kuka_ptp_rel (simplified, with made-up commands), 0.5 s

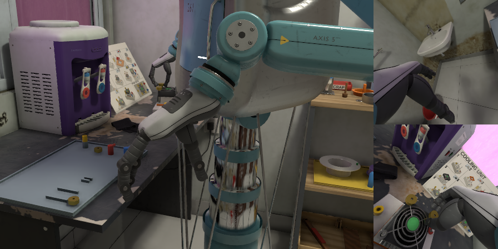R joints -38 17 85 73 74 -66 -59, -46 -681 840, -1 1 -100, 82 -57 -1, 26, tips 16 26 125, 24 68 125, 6 67 125. L joints -21 56 3 134 29 -64 38, 350 340 921, 0 0 -100, -100 0 0, 96, tips 15 12 123, 21 -106 124, 4 -106 125. Torso joints 379. Base. Camera 533 787 1163, -41 -86 -31, -90 43 2

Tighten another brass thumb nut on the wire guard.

R: PTP_REL {A1 -2.17, A2 14.66, A3 -3.00, A4 -23.94, A5 10.44, A6 -15.67, A7 -36.12}
R: GRIP(26.1)
R: SET_thumb({thumb_x -1.0, thumb_y 0.3, thumb_z -0.4})
L: PTP_REL {A1 -0.19, A2 0.02, A3 0.16, A4 0.02, A5 0.03, A6 0.10, A7 -0.02}
